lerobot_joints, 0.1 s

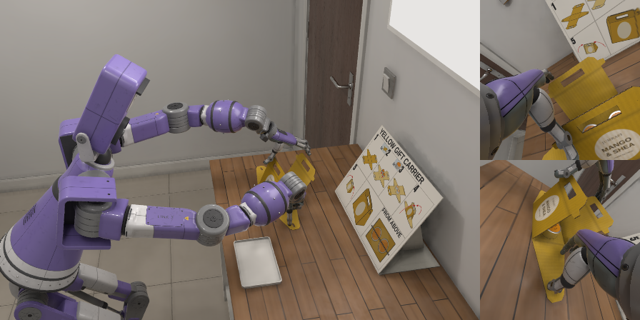R joints 107 15 -63 44 86 -65 -41, 695 -61 16, 0 0 -100, 50 87 0, 45, tips 15 6 125, 15 90 126, 6 44 73, -10 40 65. L joints 123 22 -86 55 64 -61 38, 751 133 106, 4 0 -100, -100 1 -4, 96, tips 15 37 106, 21 -130 107, 4 -131 108, -12 -131 104. Torso joints 333. Base. Camera 222 -1256 1065, 20 82 -54, 96 -27 -4
{"right_j1.pos": 106.8, "right_j2.pos": 15.3, "right_j3.pos": -62.7, "right_j4.pos": 43.6, "right_j5.pos": 86.0, "right_j6.pos": -64.5, "right_j7.pos": -40.9, "right_grip.pos": 47, "right_thumb_x.pos": 15.2, "right_thumb_y.pos": 6.3, "right_thumb_z.pos": 125.0, "right_index_x.pos": 15.1, "right_index_y.pos": 89.6, "right_index_z.pos": 125.7, "right_middle_x.pos": 6.3, "right_middle_y.pos": 43.7, "right_middle_z.pos": 72.8, "right_ring_x.pos": -10.3, "right_ring_y.pos": 40.5, "right_ring_z.pos": 64.6, "left_j1.pos": 122.8, "left_j2.pos": 22.0, "left_j3.pos": -85.8, "left_j4.pos": 55.3, "left_j5.pos": 64.4, "left_j6.pos": -61.0, "left_j7.pos": 38.3, "left_grip.pos": 100, "left_thumb_x.pos": 14.9, "left_thumb_y.pos": 36.6, "left_thumb_z.pos": 105.6, "left_index_x.pos": 20.9, "left_index_y.pos": -130.1, "left_index_z.pos": 106.7, "left_middle_x.pos": 4.4, "left_middle_y.pos": -130.5, "left_middle_z.pos": 108.2, "left_ring_x.pos": -12.2, "left_ring_y.pos": -131.1, "left_ring_z.pos": 104.2, "t1.pos": 333.0, "forward.pos": 0.0, "left.pos": 0.0, "turn_left.pos": 0.0}

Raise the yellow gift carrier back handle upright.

{"right_j1.pos": 106.2, "right_j2.pos": 15.5, "right_j3.pos": -62.7, "right_j4.pos": 43.6, "right_j5.pos": 86.0, "right_j6.pos": -64.2, "right_j7.pos": -41.3, "right_grip.pos": 51, "right_thumb_x.pos": 14.7, "right_thumb_y.pos": 3.8, "right_thumb_z.pos": 124.9, "right_index_x.pos": 15.2, "right_index_y.pos": 90.5, "right_index_z.pos": 125.6, "right_middle_x.pos": 6.3, "right_middle_y.pos": 43.8, "right_middle_z.pos": 72.2, "right_ring_x.pos": -10.3, "right_ring_y.pos": 40.5, "right_ring_z.pos": 64.7, "left_j1.pos": 122.5, "left_j2.pos": 20.2, "left_j3.pos": -84.8, "left_j4.pos": 51.6, "left_j5.pos": 68.1, "left_j6.pos": -64.6, "left_j7.pos": 34.5, "left_grip.pos": 100, "left_thumb_x.pos": 14.9, "left_thumb_y.pos": 35.8, "left_thumb_z.pos": 106.5, "left_index_x.pos": 21.1, "left_index_y.pos": -129.8, "left_index_z.pos": 106.5, "left_middle_x.pos": 4.4, "left_middle_y.pos": -130.4, "left_middle_z.pos": 108.7, "left_ring_x.pos": -12.2, "left_ring_y.pos": -131.2, "left_ring_z.pos": 104.1, "t1.pos": 332.8, "forward.pos": 0.0, "left.pos": 0.0, "turn_left.pos": 0.0}
